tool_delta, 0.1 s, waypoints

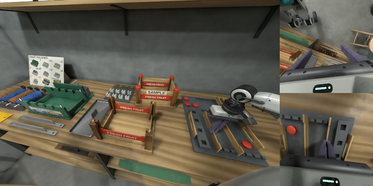R 408 481 291, 1 100 0, -97 1 23, 5. L -463 229 77, 0 100 0, -94 0 -34, 128. Base. Camera 526, 0 60 80, 100 0 0

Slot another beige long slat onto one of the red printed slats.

R500500501500500500495 L500500500 B500500500
